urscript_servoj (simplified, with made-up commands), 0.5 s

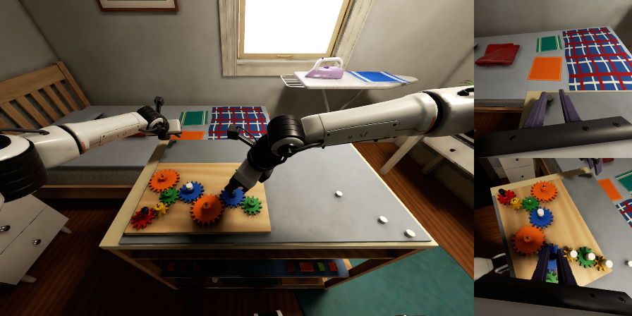R joints 104 35 -109 116 -99 50 31, 453 -22 91, 27 38 -88, 82 -58 0, 18. L joints 87 20 -107 47 -112 39 48, 796 223 59, 70 3 -72, 4 -100 0, 33. Torso joints 317. Base. Camera 152 -8 490, 73 -8 -68, -10 -99 0
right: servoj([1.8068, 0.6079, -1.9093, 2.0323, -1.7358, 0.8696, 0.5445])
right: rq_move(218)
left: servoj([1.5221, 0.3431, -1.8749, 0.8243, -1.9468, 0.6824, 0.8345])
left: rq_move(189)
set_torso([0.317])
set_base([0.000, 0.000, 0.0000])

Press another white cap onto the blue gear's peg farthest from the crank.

right: servoj([1.7834, 0.6011, -1.9484, 2.0307, -1.7874, 0.8292, 0.5664])
right: rq_move(255)
left: servoj([1.5199, 0.3405, -1.8740, 0.8181, -1.9440, 0.6811, 0.8300])
set_base([0.000, 0.000, 0.0001])
